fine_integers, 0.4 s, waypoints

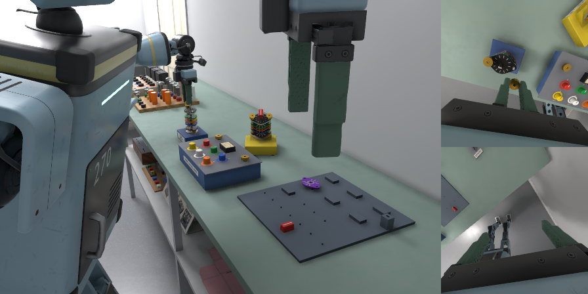R 397 -312 441, 0 0 -100, 0 -100 0, 110. L 160 756 183, 1 -1 -100, 48 -88 1, 20. Base. Camera 325 -639 547, -3 93 -37, 100 2 -4
39733,-31218,44129,-31415,-5,0,11000,15965,75601,18276,30344,7681,93,2041,0,0,0

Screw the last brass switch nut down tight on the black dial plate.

39750,-31207,44213,-31413,5,-6,11000,15755,76197,16676,30368,7789,117,1437,-4,-2,-3
